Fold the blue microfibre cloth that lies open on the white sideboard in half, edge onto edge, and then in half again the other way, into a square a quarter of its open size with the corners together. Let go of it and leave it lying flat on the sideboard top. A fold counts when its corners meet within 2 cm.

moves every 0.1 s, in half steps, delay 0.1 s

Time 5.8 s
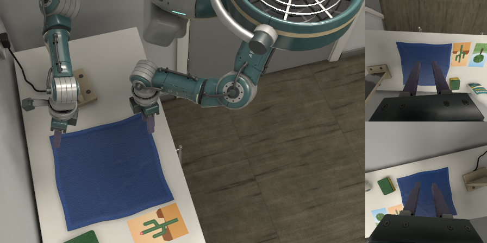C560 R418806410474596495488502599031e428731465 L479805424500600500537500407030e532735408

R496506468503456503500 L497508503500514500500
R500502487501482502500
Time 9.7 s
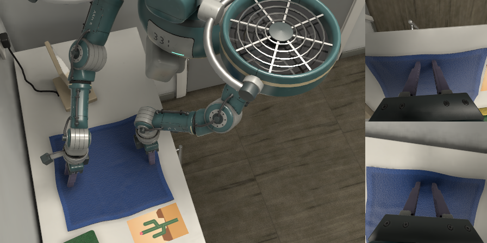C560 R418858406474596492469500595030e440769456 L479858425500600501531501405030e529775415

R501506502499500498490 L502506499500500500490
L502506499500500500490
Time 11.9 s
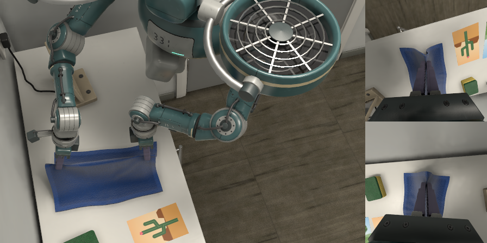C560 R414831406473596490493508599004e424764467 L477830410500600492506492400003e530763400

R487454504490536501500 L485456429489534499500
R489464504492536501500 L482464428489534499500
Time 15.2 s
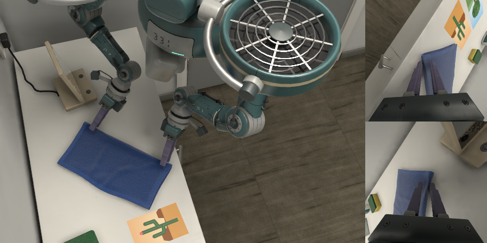C560 R434852449449578465530555578021e432777506 L491853419474584453460446426019e543778413

R521460457513454533500 L566466507
R521470449513454533500 L586470505
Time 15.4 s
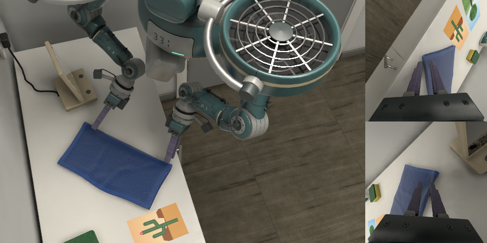C560 R437846446445573459506553585021e433778503 L497848420474584453460446426019e549777410

R523478442513454533500 L595476495
R523482442513454533500 L596484491
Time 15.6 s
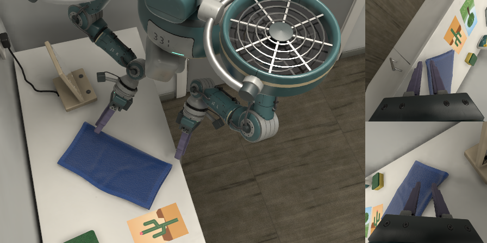C560 R439843440444568453485548587038e434780499 L507845421474584453460446426019e557775408

R522486440513452533500 L599490486e592472492
R522492440513452532500 L599496481e608466506
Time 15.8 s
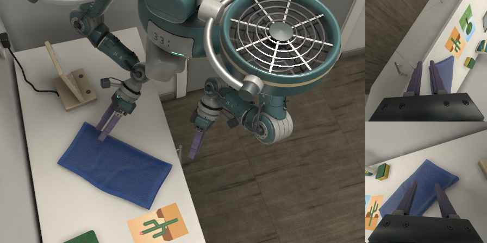C560 R441842433444564446465540584056e435780495 L517844419474584453460446426019e567772406

R525496441513454532500 L599500480e609458516
R525498441513454533500 L596502478e599448519
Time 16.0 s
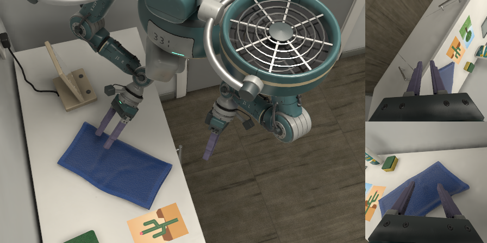C560 R444841427447560440446531578061e435781491 L528843417474584453460446426019e578767408

R526500440513452533500 L597502474e584442518
R525502443513454532500 L594504473
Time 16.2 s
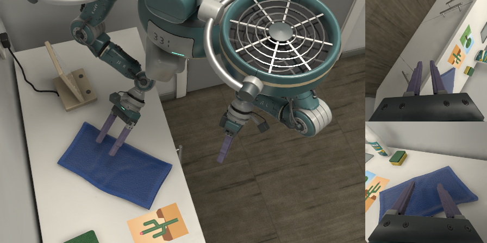C560 R447841421451556434430519569061e436781487 L538843415474584453460446426019e588761410

R524504452511462526500 L581506477
R520506464509470520500 L562504483e534464514
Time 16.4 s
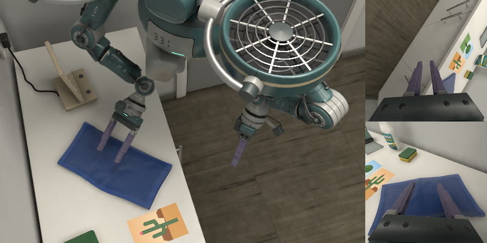C560 R449841415456554428418508557061e436780483 L548844412474584453460446426019e593755411

R511504482506484511500 L533502491e521480512
R503502495501494504500 L511502496
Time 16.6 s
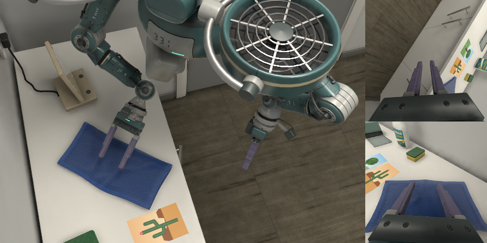C560 R451842411459553426413500549061e437780481 L554844411474584453459446426019e596753413

hold
hold
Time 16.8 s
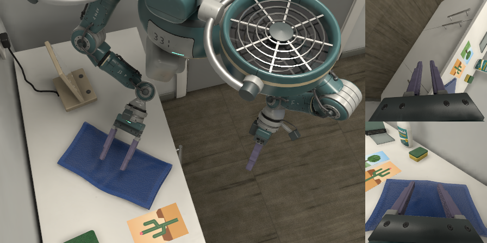C560 R452842411459553425412500548061e437780481 L554844411474584453460446426019e596753413

R499532504500498500500
R498562507500496500500
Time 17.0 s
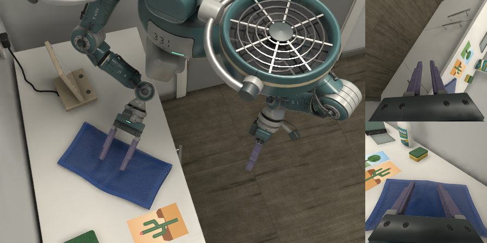C560 R451842411460553425412500548061e438781481 L554844411474584453460446426019e596753413

R500564506
R499548503
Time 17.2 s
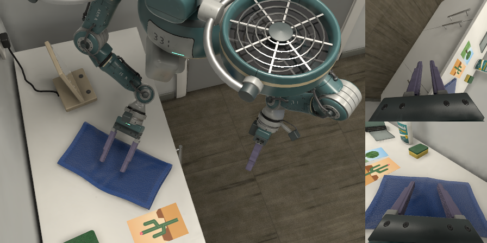C560 R451850412460552425411500546061e441782481 L554844411474584452460446426019e596753413

R500532500
R500520500
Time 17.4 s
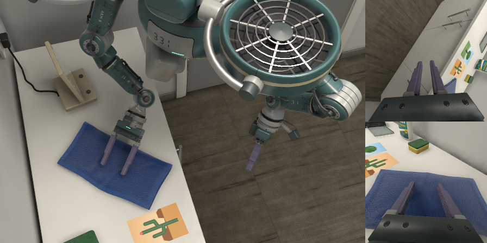C560 R451855412461552424411500546061e444783480 L554844411474584452460446426019e596753413

hold
R501504502502500499500
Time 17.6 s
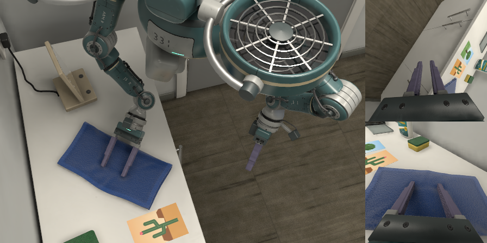C560 R451856412461552424411500546061e445784480 L554844411474584452460446426019e596753413

hold
R501504502502500499490
R501504502502500499490
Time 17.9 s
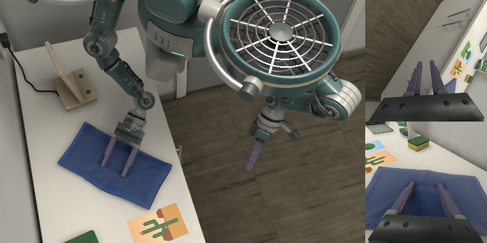C560 R451856412461552424411500546061e445784480 L554844411474584452460446426019e596753413

R501504502502500499490
R501504502502500499490
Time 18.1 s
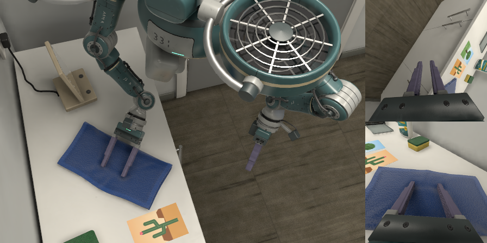C560 R451856412461552424411500546055e445784480 L554844411474584452460446426019e596753413

R501504502502500499490
R501504502502500499490
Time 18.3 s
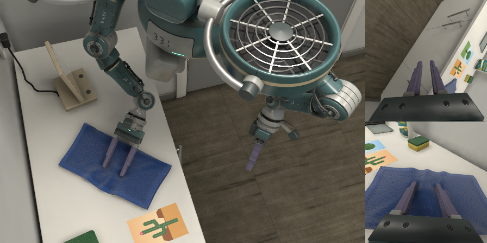C560 R451856412461552424411500546051e445784480 L554844411474584452460446426019e596753413

R501504502502500499490
R501504502502500499490
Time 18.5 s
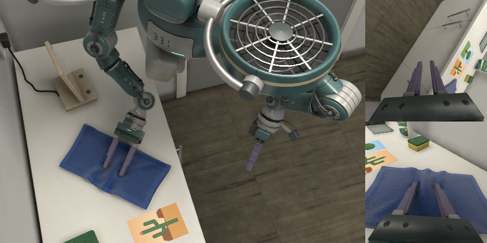C560 R451856412461552424411500546042e445784480 L554844411474584452460446426019e596753413

R501504502502500499490
R501504502502500499490
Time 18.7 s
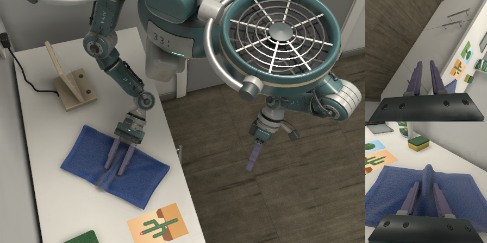C560 R451856412461552424411500546031e445784480 L554844411474584452460446426019e596753413

R501504502502500499490
R501504502502500499490
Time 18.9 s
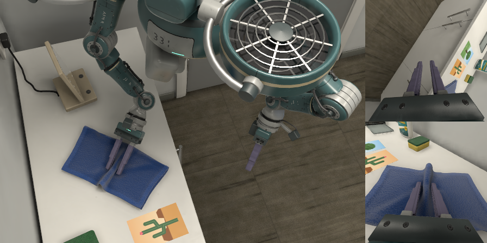C560 R451856412461552424411500546022e445784480 L554844411474584452460446426019e596753413

R501504502502500499490
R499504503502500499493
